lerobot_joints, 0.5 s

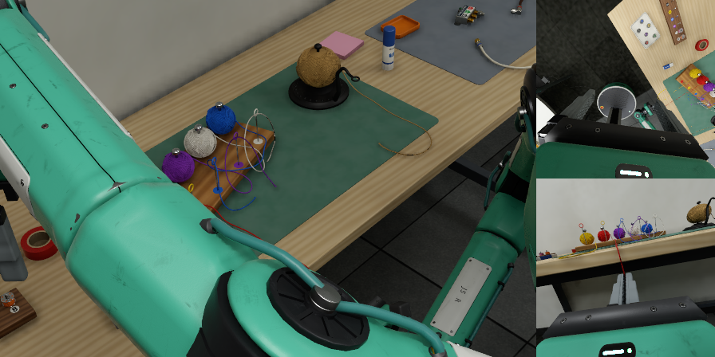R joints -11 37 -50 105 -78 -100 110, 378 -357 744, 70 -70 10, -71 -71 0, 3. L joints 122 5 -104 59 -57 98 -127, 649 -17 1258, 0 0 -100, 0 -100 0, 110. Torso joints 637. Camera 395 514 1763, 4 -75 -66, -100 -1 -5
{"right_j1.pos": -10.6, "right_j2.pos": 36.9, "right_j3.pos": -50.3, "right_j4.pos": 104.9, "right_j5.pos": -78.4, "right_j6.pos": -99.9, "right_j7.pos": 110.2, "right_grip.pos": 3, "left_j1.pos": 122.2, "left_j2.pos": 4.8, "left_j3.pos": -103.6, "left_j4.pos": 59.2, "left_j5.pos": -57.3, "left_j6.pos": 98.0, "left_j7.pos": -127.2, "left_grip.pos": 100, "t1.pos": 637.2}

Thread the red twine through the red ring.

{"right_j1.pos": -13.6, "right_j2.pos": 39.7, "right_j3.pos": -46.2, "right_j4.pos": 117.4, "right_j5.pos": -63.0, "right_j6.pos": -96.1, "right_j7.pos": 103.0, "right_grip.pos": 3, "left_j1.pos": 122.2, "left_j2.pos": 4.9, "left_j3.pos": -103.6, "left_j4.pos": 59.2, "left_j5.pos": -57.3, "left_j6.pos": 98.0, "left_j7.pos": -127.2, "left_grip.pos": 100, "t1.pos": 637.2}
